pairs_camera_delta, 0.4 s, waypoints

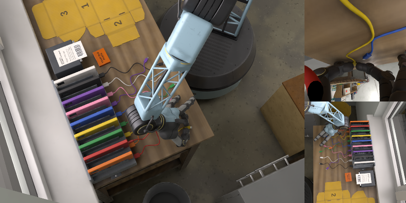R 134 98 1349, 62 15 77, -4 -97 22, 4, tips 0 -16 157, 30 119 161, 0 11 161, -30 105 172. Camera 2052, 0 -34 -94

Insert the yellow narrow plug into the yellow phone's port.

position x=-9 y=-12 z=-24 rotation rx=+0.6 ry=+4.6 rz=+4.2 grip=-4 thumb thumb_x=+0 thumb_y=+15 thumb_z=-8 index index_x=+0 index_y=-10 index_z=+7 middle middle_x=+0 middle_y=-24 middle_z=-16 ring ring_x=+0 ring_y=+3 ring_z=-2
